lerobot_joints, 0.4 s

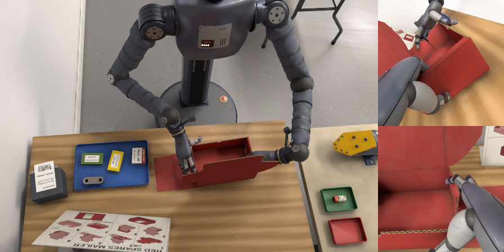R joints 3 33 -33 118 11 -47 80, 480 -87 45, 21 66 -72, 96 -28 2, 96, tips 15 -37 105, 30 130 107, 5 135 105, -13 130 104, -30 124 84. L joints 38 28 -36 72 92 -81 -78, 529 125 40, -3 -26 -97, 11 96 -26, 5, tips 17 -36 123, 21 -57 124, 4 -56 123, -12 -59 121, -28 -59 109. Torso joints 699. Base. Camera 923 -246 1383, -40 9 -91, 14 99 4
{"right_j1.pos": 3.1, "right_j2.pos": 33.2, "right_j3.pos": -33.2, "right_j4.pos": 118.0, "right_j5.pos": 10.7, "right_j6.pos": -46.9, "right_j7.pos": 79.6, "right_grip.pos": 100, "right_thumb_x.pos": 15.0, "right_thumb_y.pos": -37.1, "right_thumb_z.pos": 105.0, "right_index_x.pos": 30.0, "right_index_y.pos": 130.4, "right_index_z.pos": 106.8, "right_middle_x.pos": 5.2, "right_middle_y.pos": 134.8, "right_middle_z.pos": 105.1, "right_ring_x.pos": -12.7, "right_ring_y.pos": 130.5, "right_ring_z.pos": 104.5, "right_little_x.pos": -30.4, "right_little_y.pos": 124.4, "right_little_z.pos": 84.2, "left_j1.pos": 38.3, "left_j2.pos": 27.9, "left_j3.pos": -35.9, "left_j4.pos": 72.3, "left_j5.pos": 92.1, "left_j6.pos": -81.2, "left_j7.pos": -78.3, "left_grip.pos": 6, "left_thumb_x.pos": 16.8, "left_thumb_y.pos": -36.0, "left_thumb_z.pos": 123.4, "left_index_x.pos": 20.9, "left_index_y.pos": -56.9, "left_index_z.pos": 123.9, "left_middle_x.pos": 4.5, "left_middle_y.pos": -55.7, "left_middle_z.pos": 123.5, "left_ring_x.pos": -12.3, "left_ring_y.pos": -58.6, "left_ring_z.pos": 120.7, "left_little_x.pos": -28.0, "left_little_y.pos": -58.6, "left_little_z.pos": 108.8, "t1.pos": 699.0, "forward.pos": 0.0, "left.pos": 0.0, "turn_left.pos": 0.0}

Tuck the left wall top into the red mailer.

{"right_j1.pos": 4.2, "right_j2.pos": 38.7, "right_j3.pos": -31.1, "right_j4.pos": 123.9, "right_j5.pos": 19.2, "right_j6.pos": -51.0, "right_j7.pos": 79.7, "right_grip.pos": 100, "right_thumb_x.pos": 14.5, "right_thumb_y.pos": -36.8, "right_thumb_z.pos": 105.2, "right_index_x.pos": 0.0, "right_index_y.pos": 131.4, "right_index_z.pos": 100.8, "right_middle_x.pos": 16.5, "right_middle_y.pos": 100.0, "right_middle_z.pos": 115.9, "right_ring_x.pos": -12.6, "right_ring_y.pos": 130.6, "right_ring_z.pos": 104.4, "right_little_x.pos": -30.3, "right_little_y.pos": 125.0, "right_little_z.pos": 83.7, "left_j1.pos": 38.6, "left_j2.pos": 27.7, "left_j3.pos": -38.3, "left_j4.pos": 73.7, "left_j5.pos": 88.1, "left_j6.pos": -80.2, "left_j7.pos": -76.3, "left_grip.pos": 1, "left_thumb_x.pos": 15.5, "left_thumb_y.pos": -51.3, "left_thumb_z.pos": 117.7, "left_index_x.pos": 20.9, "left_index_y.pos": -51.4, "left_index_z.pos": 122.6, "left_middle_x.pos": 4.1, "left_middle_y.pos": -54.8, "left_middle_z.pos": 122.7, "left_ring_x.pos": -12.3, "left_ring_y.pos": -58.6, "left_ring_z.pos": 120.7, "left_little_x.pos": -27.7, "left_little_y.pos": -57.6, "left_little_z.pos": 109.4, "t1.pos": 698.6, "forward.pos": 0.0, "left.pos": 0.0, "turn_left.pos": 0.0}
